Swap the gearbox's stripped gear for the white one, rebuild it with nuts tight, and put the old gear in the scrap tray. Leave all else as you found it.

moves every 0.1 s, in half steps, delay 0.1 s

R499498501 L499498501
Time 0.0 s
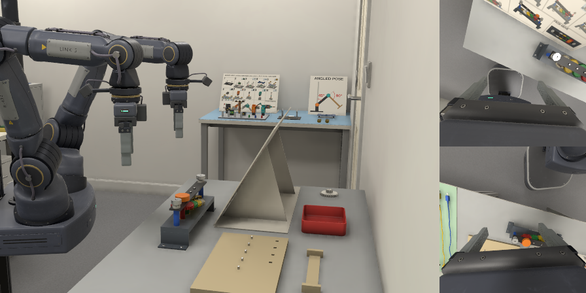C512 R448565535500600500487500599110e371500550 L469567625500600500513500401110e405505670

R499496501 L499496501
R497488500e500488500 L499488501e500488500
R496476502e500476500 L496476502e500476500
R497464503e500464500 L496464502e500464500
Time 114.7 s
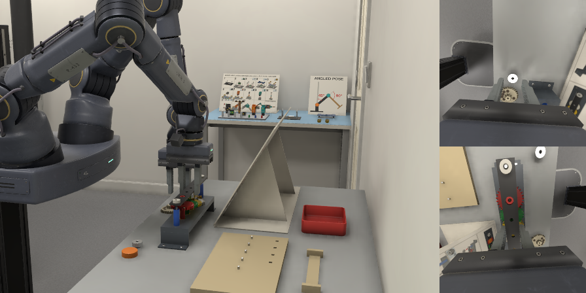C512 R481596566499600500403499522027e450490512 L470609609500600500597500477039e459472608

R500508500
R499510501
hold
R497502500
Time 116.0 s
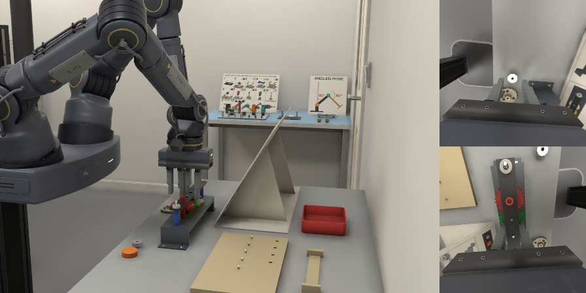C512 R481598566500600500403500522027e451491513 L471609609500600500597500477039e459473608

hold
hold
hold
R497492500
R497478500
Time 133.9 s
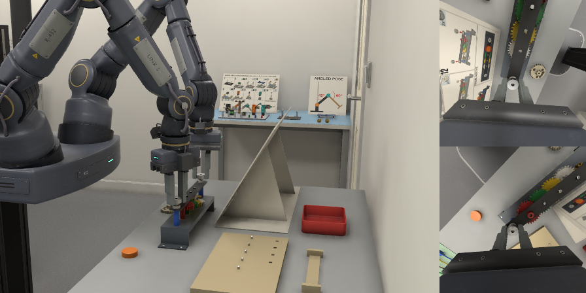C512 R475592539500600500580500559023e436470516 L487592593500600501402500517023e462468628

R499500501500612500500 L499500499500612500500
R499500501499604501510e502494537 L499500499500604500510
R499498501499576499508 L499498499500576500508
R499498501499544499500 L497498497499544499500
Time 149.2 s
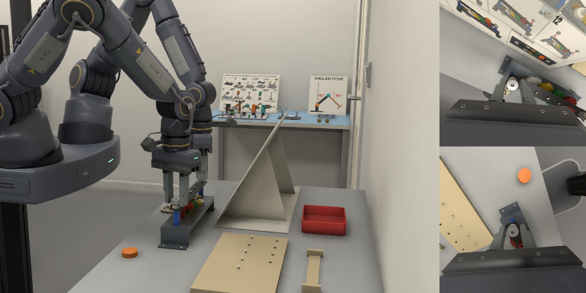C512 R475593539500600500407500537032e435481497 L487593593500600500537500407031e451466607

R499500501500386500500e500528470 L499498501500386500500
R497500500501386501500 L497498500500386500500
R497498500501388501500 L499498499500388500500
R499498501500390500500 L499500501500390500500
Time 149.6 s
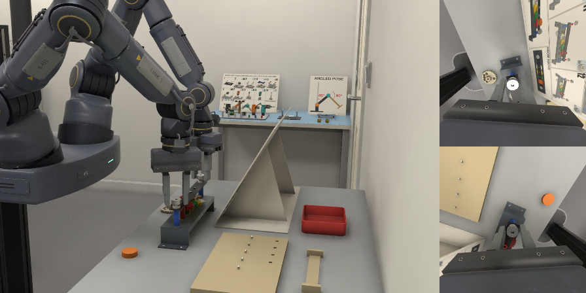C512 R475593538499600500407499464032e435485492 L487593593500600500591500457031e447467600

R499498501501388499500 L500500503500390500500
R499500501500386500500e500524479 L499500501500388500500
R499500501500388500500 L497498500500388500500
R499500501500390500500 L499498501500390500500
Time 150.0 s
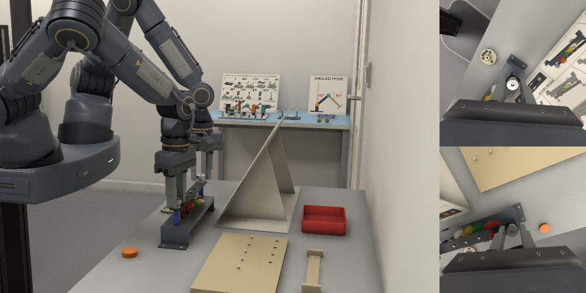C512 R475593538499600500464500407032e435490488 L487593593500600500592500539031e442470591

R499498501500388500500e499526480 L499500501500390500500
R497498503500392500483 L499500501501394499483
R499498501500422500500 L499498501501422499500
R499500501500464500500 L499498501500464500500
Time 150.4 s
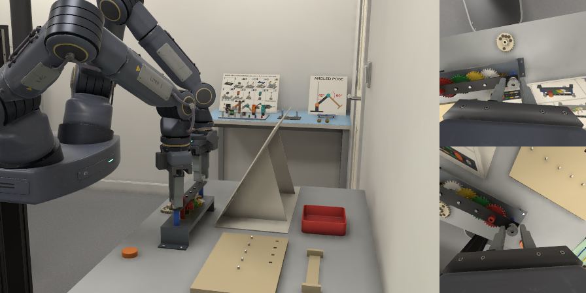C512 R475593539500600500545500411024e435495484 L487593593500600500534500594031e436476580

R500500500500528500500 L497500503500528500500
R500500500500584500500 L497500500500584500500e517484526
R500500500500610500500 L497500500499610501500
R500500500499616499500e501482514 L497500500499616501500
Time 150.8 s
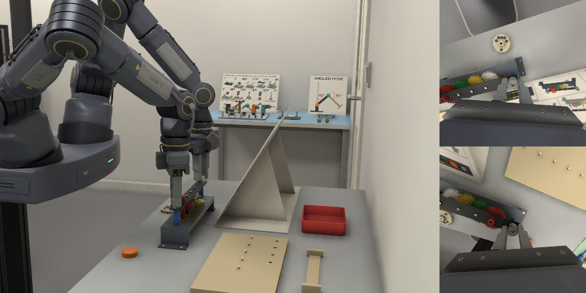C512 R475593539499600500501500400023e435492486 L487593593500600500572500570022e439473584

R500500500499614499500 L497500500500614500500
R500500500499614499500 L499500501500612500500
R499500499499616499500 L499500501499614501500
R499500499499616499500e503480518 L499500501499612501500
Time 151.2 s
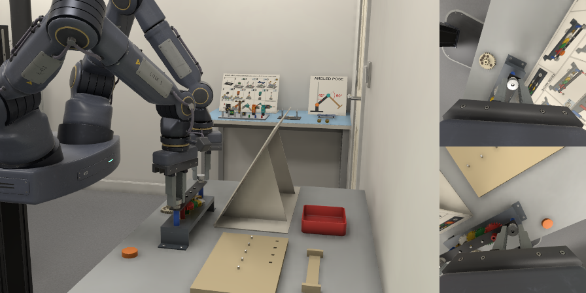C512 R475593539500600500434500424023e435489489 L487593593500600501600500503022e442470592

R499500499499616501500 L499500501499612501500
R499500499499612501500 L499500501499610501500
R499500499499614501500 L499500501500614500500
R499500499497614500500 L500500500500612500500
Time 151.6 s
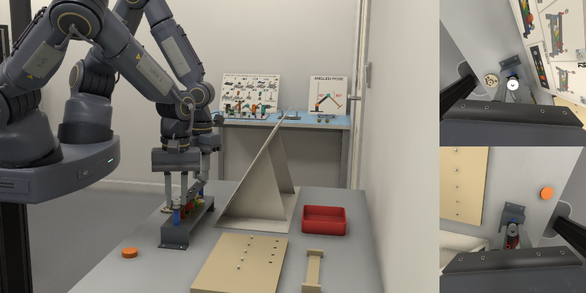C512 R475593539500600501400500508023e435483494 L487593593500600500562500421022e449466604

R499500499499616501500e502480525 L500500500500612500500
R497500497499614501500 L500500500500612500500
R497500497499616501500 L500500500500614500500
R496500499499614501500 L500500500500612500500
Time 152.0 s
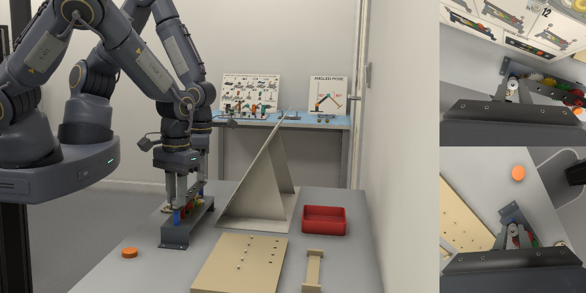C512 R475593539500600501431500573023e436480499 L487593593500600500493500400022e453466610

R496500499499616501500e503482530 L500500500500612500500
R497500500500612500500 L500500500500610500500
R497500500500614500500 L500500500500612500500
R497500500499612501500 L500500500500610500500
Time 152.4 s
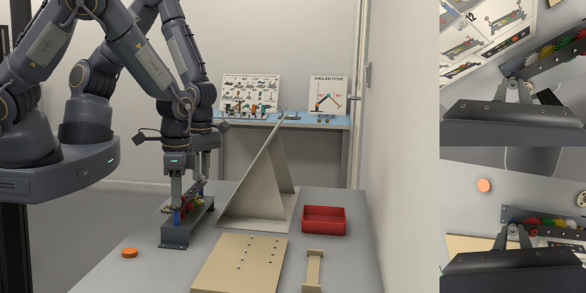C512 R475593539500600501520499598023e436474507 L487593593500600500415500447022e458467621

R497500500499614501500 L499500499500612500500
R497500500500610500500e504486535 L499500499500610500500
R497500500499588499500 L499500499500590500500
R497500500499566499500 L499500499500568500500
